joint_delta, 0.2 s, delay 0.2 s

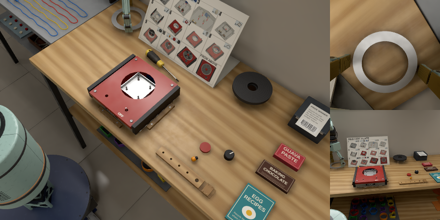R joints 44 42 100 0 38 50, 604 -546 12, 0 0 -100, 100 -6 0, 176. Torso joints 75. Base. Camera -534 -585 947, 54 -6 -84, -12 -99 0

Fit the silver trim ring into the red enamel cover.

R500500500500500500476 B500500500
